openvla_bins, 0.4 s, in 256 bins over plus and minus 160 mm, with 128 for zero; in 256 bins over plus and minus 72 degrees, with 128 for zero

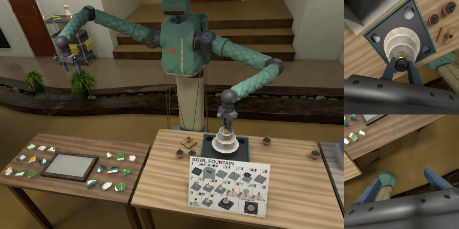R -706 -313 1673, 9 78 62, -92 -16 34, 110. L 331 68 1421, 9 78 61, -54 -48 69, 30. Base. Camera 1263, -9 -78 -62

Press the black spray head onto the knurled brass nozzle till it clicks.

128 127 128 128 128 128 255 128 127 128 128 128 128 49 128 128 128
